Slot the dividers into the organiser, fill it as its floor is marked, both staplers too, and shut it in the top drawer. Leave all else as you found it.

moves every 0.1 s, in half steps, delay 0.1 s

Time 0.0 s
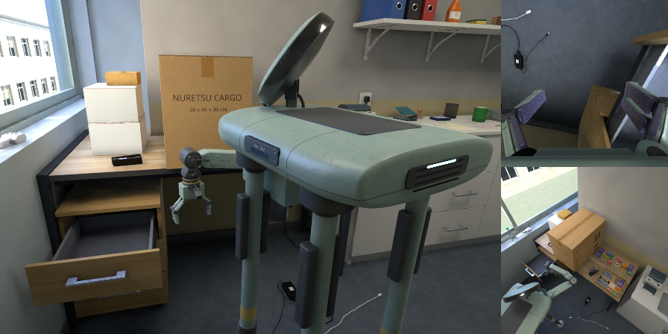C520 R451655517500600500413500450120e533609552

hold
R500498500
R500490500e500490500
R500480500e500480500
R500472500e500470500
R500464500e500462500
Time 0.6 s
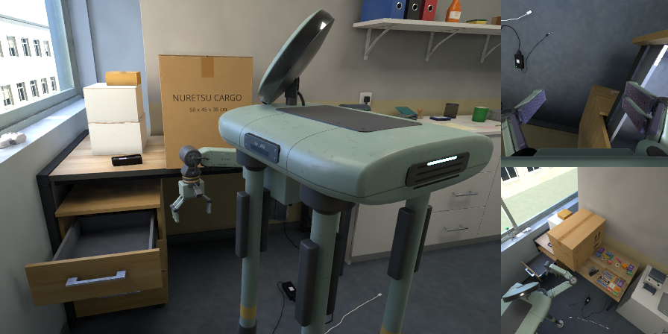C520 R451652517500600500413500450120e533607552

R500454500e500454500
R500448500e500450500
R500442500e499446501
R500448500e500450500
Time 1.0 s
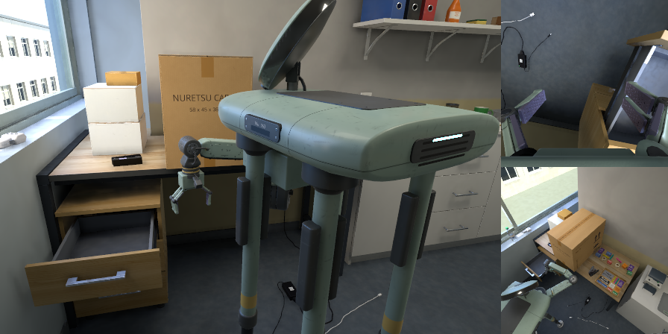C520 R451642517500600500413500450120e533597552

R500456500e500458500
R500464500e500466500
R500468500e500468500
R500470500e499468501
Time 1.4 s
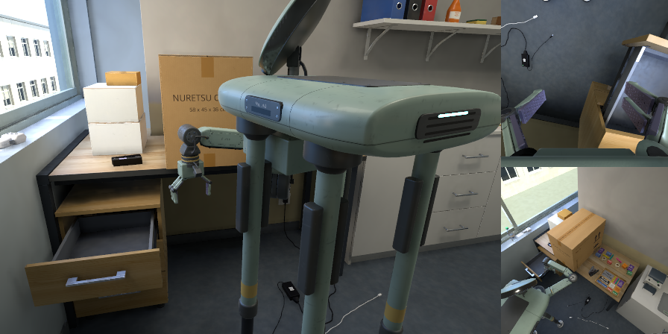C520 R451632517500600500413500450120e533588552

R500464500e500464500
R500458500e500460500
R500460500e500460500
R500462500e500462500
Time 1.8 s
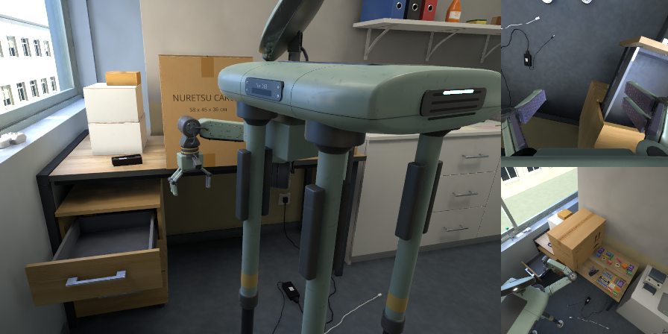C520 R451624517500600500413500450120e533580552

R500464500e500462500
R500464500e500462500
R500458500e500458500
R500456500e500456500
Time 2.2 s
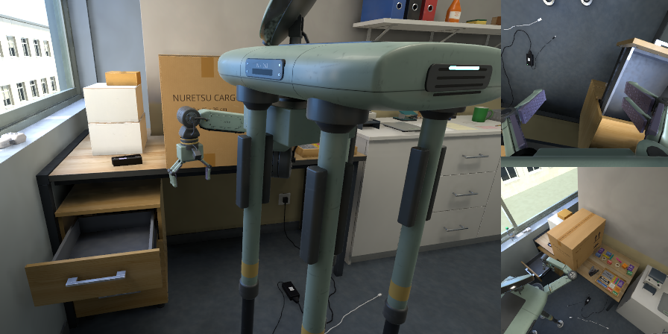C520 R451615517500600500413500450120e533569552

R500460500e500460500
R500464500e500464500
R500464500e500464500
R500464500e500464500
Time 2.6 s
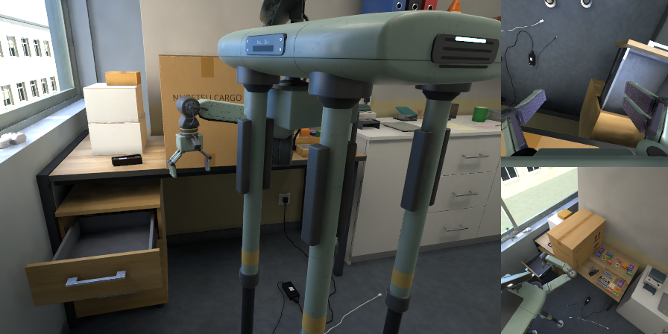C520 R451607517500600500413500450120e533563552

R500464500e500466500
R500468500e500468500
R500470500e500468500
R500470500e500468500
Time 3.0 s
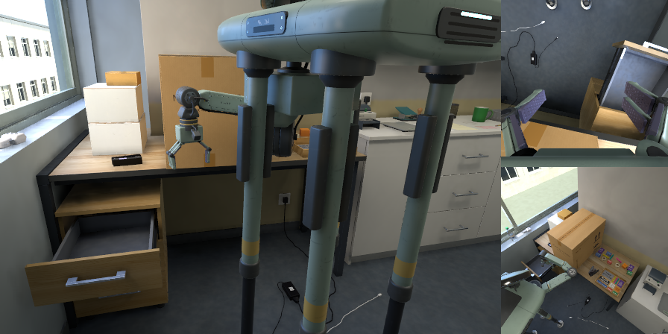C520 R451600517500600500413500450120e533555552

R500476500e500472500
R500488500e500484500
Re500494500
hold
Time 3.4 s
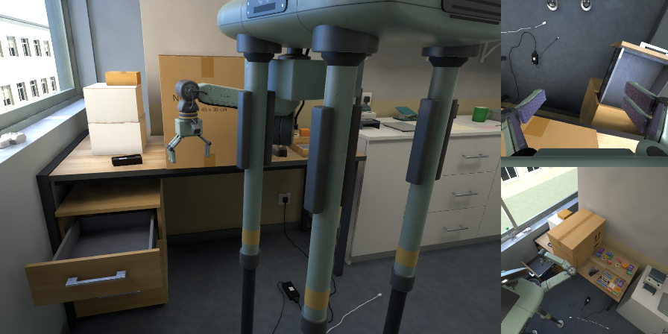C520 R451595517500600500413500450120e533549552

hold
R523492511500502500500e537468494
R549486524500506500500e571454486
R578480535500510500500e598478476
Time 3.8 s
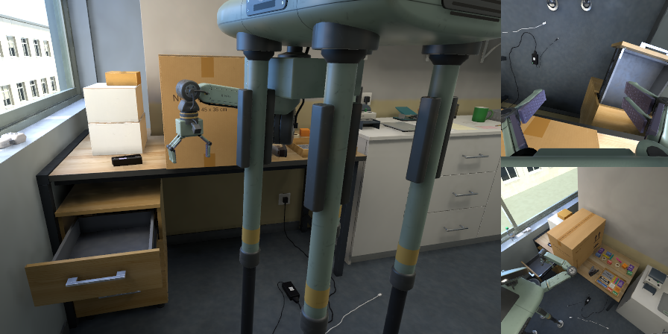C520 R452594518500600500413500450120e536547551

R595478544500512500500e616488463
R606478550500514500500e632468445
R610474551500514500500e629474434
R612474550499514499500e615488428
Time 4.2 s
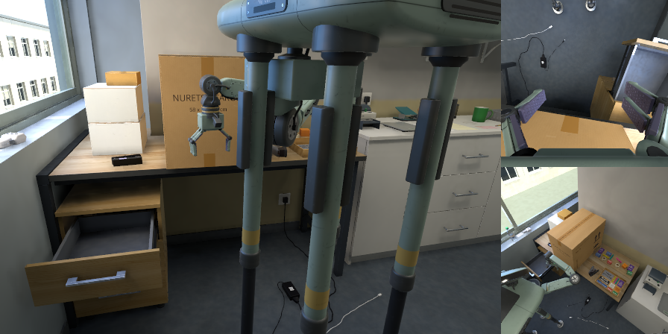C520 R472590527499600500409499458120e560541543

R607476551500516497500e603472419
R607474554503516497500e596468412
R607472554506514500500e585490412
R605474554510512501500e574482407
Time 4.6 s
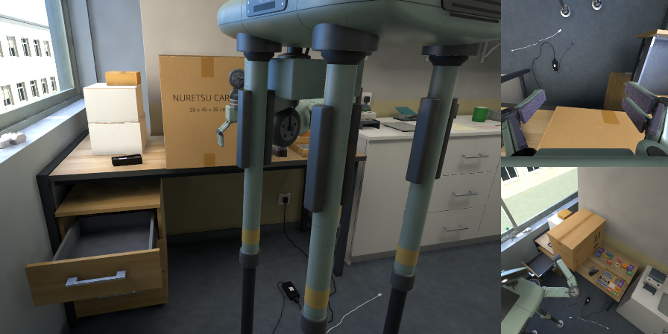C520 R496584539499600501405500469120e585536525

R603474555513512501500e565476404
R603470558516512501500e554494412
R605470559516512501500e544510422
R605472562514514503500e535514431
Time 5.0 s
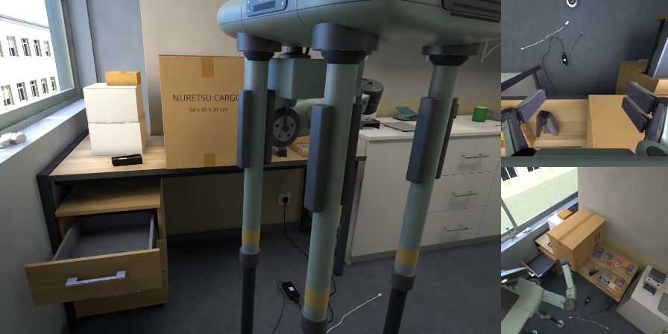C520 R519578551498600509403500477120e599535505

R600472561516512501500e527514442
R595474561521512501500
R589476561527512501500
R586476561533512501500
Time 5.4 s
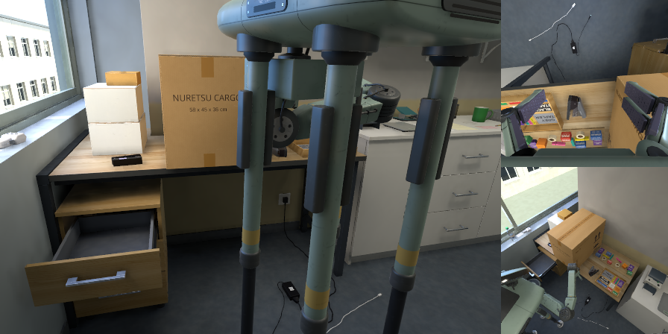C520 R541572564497597522401500487120e606538491

R583476561535514501500
R579478559535512501500
R572480555533510501500
R559482545527510501500
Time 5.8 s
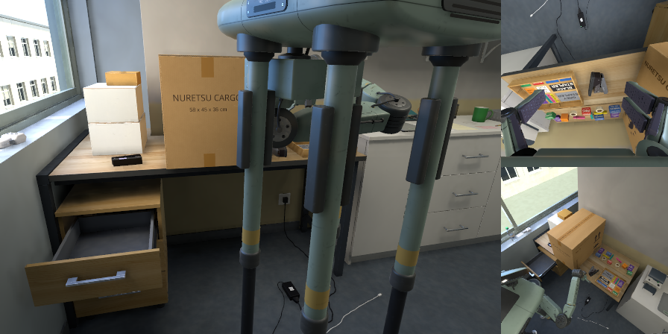C520 R560567577498589545400500496120e610545481

R538488533518506499500
R518494518510502499500
hold
hold
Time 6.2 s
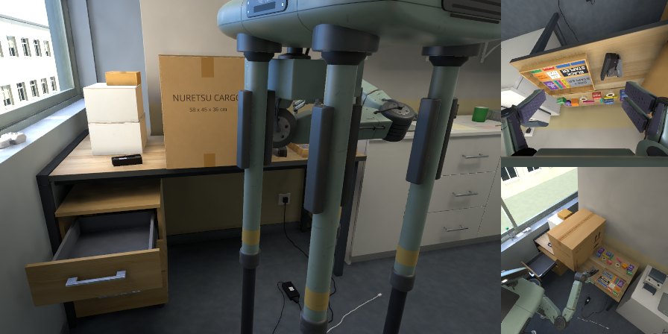C520 R569564584500582557400500500120e610549477

hold
hold
hold
B497505504
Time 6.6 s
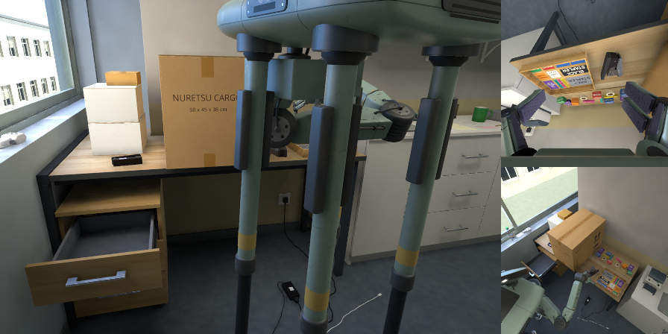C520 R569564584500582557400500500120e610549477

B492513511
B486522518
B481529524
B478533528
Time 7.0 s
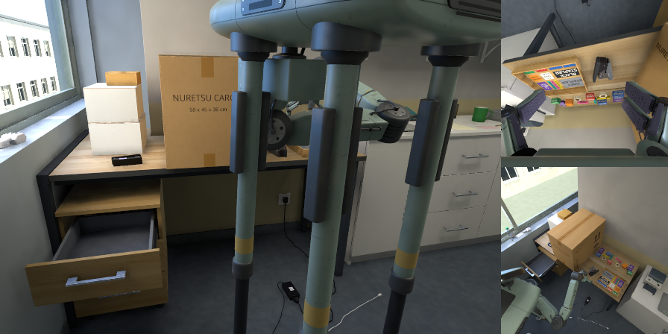C520 R559564578498582557400500496120e606549473

B477534529
B479533527
B481529524
B485523519
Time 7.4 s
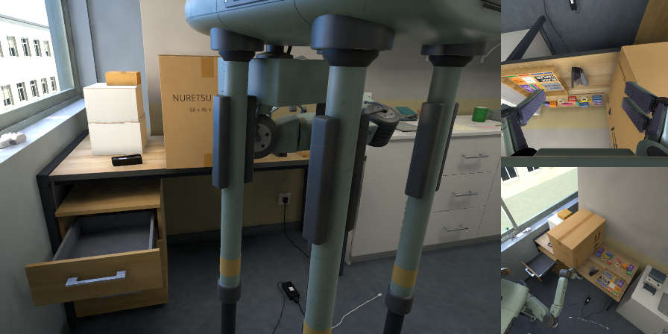C520 R537564562493582557401500488120e593549462

B491514513
B497506506
B504505506
B511513513
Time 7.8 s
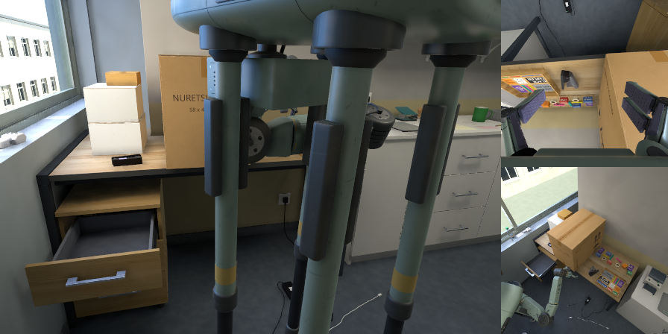C520 R529564556491582557401500485120e587549456

B517523523
B522531530
B525534533
B525533533
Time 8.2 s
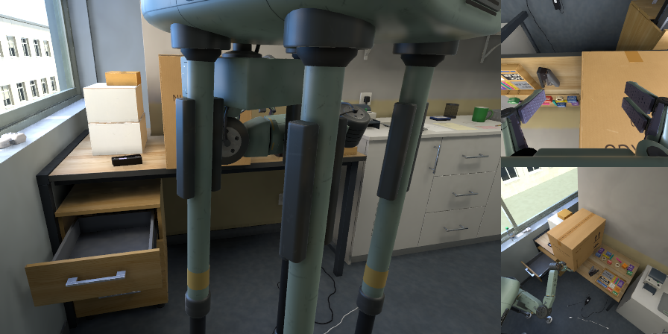C520 R503564554487582556403500477120e571549459

B522530530
B517524524
B510514514
hold
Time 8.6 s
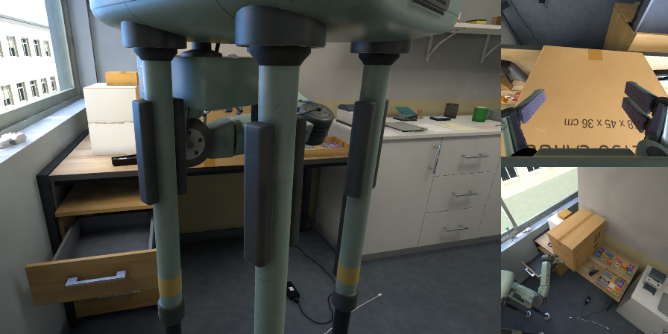C520 R474564550483582554405501469120e548549461

hold
hold
hold
hold
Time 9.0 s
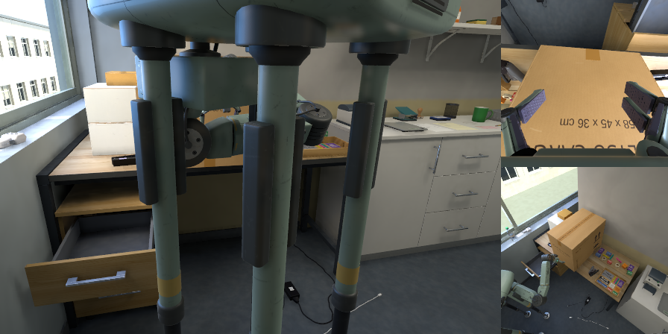C520 R474564550483582554405500469120e546549461

hold
R480514486496492496460
R455530472493482490460
R432546458489472486460
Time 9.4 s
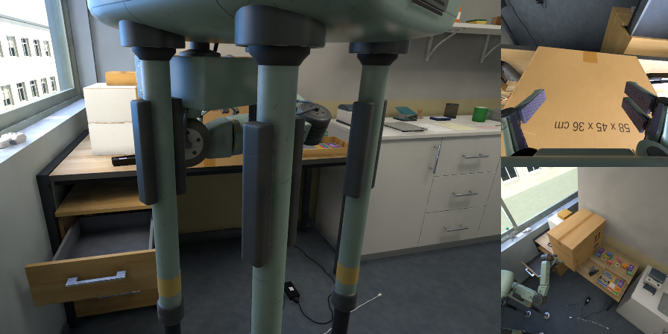C520 R470566548482584552406502465118e546549461

R418558446486466483460
R408562439484464482460
R404566438483462480460
R405566436482460479460
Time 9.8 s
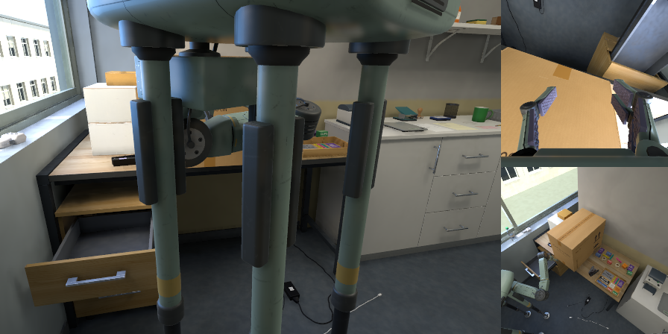C520 R452579536482591538419509442087e541547469

R410566432482460479460
R414566431483460480460e435500568
R414568428484460479460e426508571
R415568426493464482460
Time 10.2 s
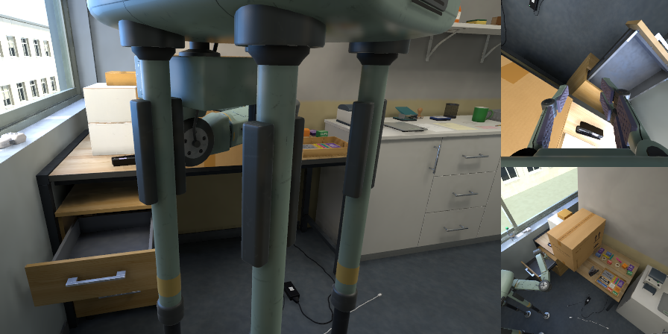C520 R432594521488597522442511419050e529546484

R419566425506468486460
R422566422511468489463
R425566422511468489500e408516552
R429566421511468489500
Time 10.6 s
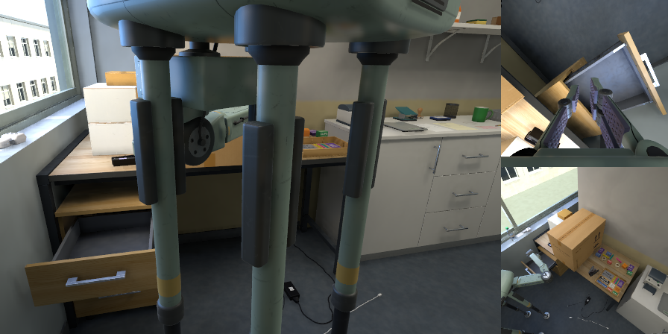C520 R415609505495597523465520408014e511547498

R431568414511468489500
R434568414513468487500
R435568412514466489500e357530527
R441568412514466489500e356540514
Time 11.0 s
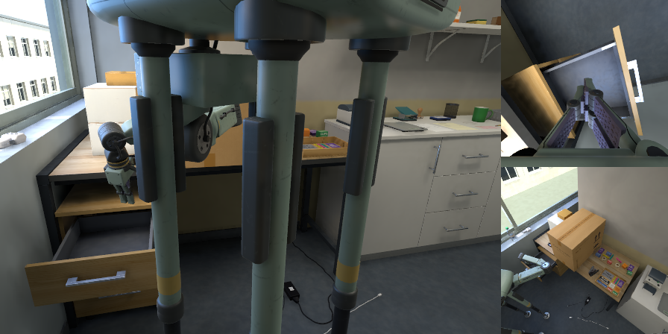C520 R400623486498595532491532406000e485550507

R448564414516470490500e357540501
R455562415517476497500e361540486
R463564415518482501500e373554474
R472566415521482504500e361538460
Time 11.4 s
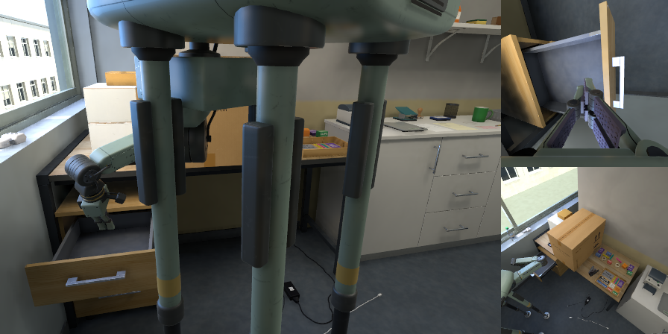C520 R389638467495590543512544411000e453559508

R479566422521482504500e364526449
R484566439517486503500e390526449
R489566463511492503500e417512456
R493566482
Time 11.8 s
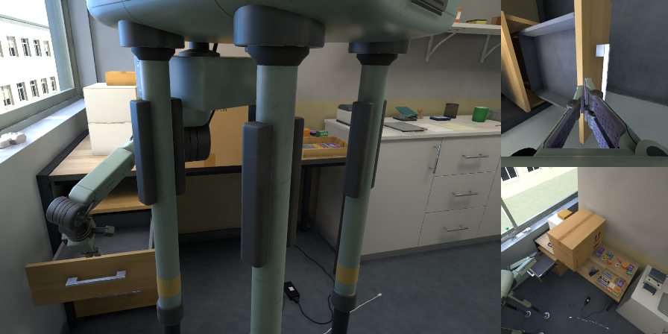C520 R385653453487583555520556420000e425567498

R494564494500498500500
R499558501
R500550503
R500526503
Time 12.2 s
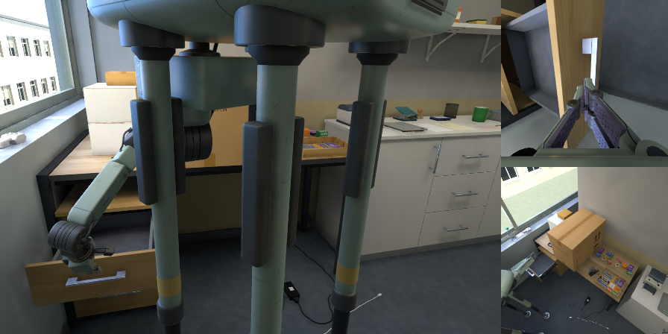C520 R384666452486582556521558421000e417572492

R500508500
hold
hold
R496500513e511498508
R491500525e517492514
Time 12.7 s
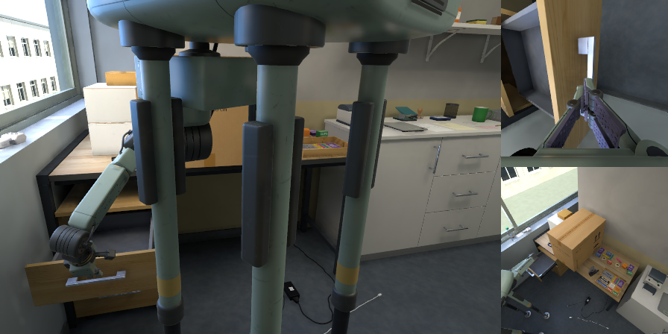C520 R384669452486582556521557421000e417573492

R491500531
R491500534
R489498548
R484500564
